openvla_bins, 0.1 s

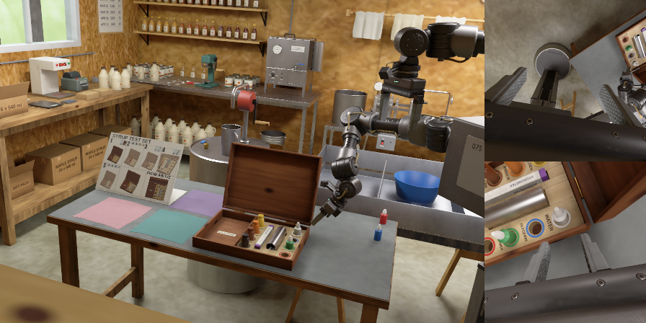R 303 238 1865, -55 66 51, 48 -26 84, 46. L 418 -109 1230, -6 95 32, -38 -32 87, 110. Base. Camera 924, 6 -94 -32

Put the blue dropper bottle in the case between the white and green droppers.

136 129 125 129 115 124 114 128 128 128 128 128 128 255 128 128 128
